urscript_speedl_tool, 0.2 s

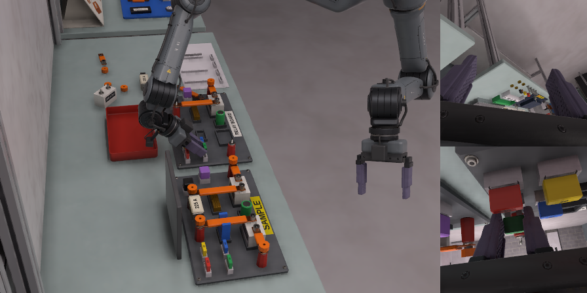R -15 1042 1323, 69 70 15, -22 0 98, 28. L 426 861 955, 6 86 -51, 82 -34 -47, 94. Base. Camera 1098, 3 61 79, 100 -5 0

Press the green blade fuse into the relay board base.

speedl(in_tool([0.015, 0.000, 0.015, 0.00, 0.00, 0.00]), a=5) # right
rq_move(254) # right
speedl(in_tool([0.000, 0.000, 0.000, 0.00, 0.00, 0.00]), a=5) # left
rq_move(0) # left
set_base([0.000, 0.000, 0.00])
